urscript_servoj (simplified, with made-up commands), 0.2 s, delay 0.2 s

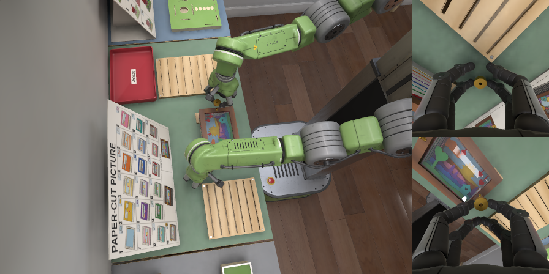R joints -16 -20 77 40 139 121 -163, 476 -81 124, 0 0 -100, 75 -67 0, 19, tips 19 -16 146, 18 19 146, -18 6 145, -18 -4 146. L joints -4 19 24 43 149 102 13, 577 158 15, 0 -1 -100, 77 64 0, 19, tips 18 17 147, 18 -18 147, -18 -19 147, -18 20 147. Torso joints 803. Base. Camera 624 349 941, -9 -34 -94, -99 13 5
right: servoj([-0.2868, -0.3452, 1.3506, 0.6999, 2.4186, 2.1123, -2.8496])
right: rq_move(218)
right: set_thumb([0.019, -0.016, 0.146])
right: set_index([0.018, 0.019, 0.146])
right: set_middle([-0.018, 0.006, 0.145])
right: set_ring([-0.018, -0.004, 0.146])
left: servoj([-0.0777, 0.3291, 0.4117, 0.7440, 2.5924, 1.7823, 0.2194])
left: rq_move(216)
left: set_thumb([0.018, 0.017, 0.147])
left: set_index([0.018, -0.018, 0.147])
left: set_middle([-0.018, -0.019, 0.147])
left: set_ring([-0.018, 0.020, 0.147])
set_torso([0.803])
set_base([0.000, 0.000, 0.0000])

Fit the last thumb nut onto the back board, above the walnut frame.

right: rq_move(248)
right: set_thumb([0.019, -0.002, 0.139])
right: set_index([0.018, -0.003, 0.137])
right: set_middle([-0.018, -0.014, 0.135])
right: set_ring([-0.018, 0.014, 0.135])
left: servoj([-0.0775, 0.3295, 0.4107, 0.7437, 2.5930, 1.7806, 0.2199])
left: rq_move(249)
left: set_thumb([0.018, 0.009, 0.147])
left: set_index([0.018, -0.008, 0.147])
left: set_middle([-0.018, -0.018, 0.147])
left: set_ring([-0.018, 0.021, 0.147])
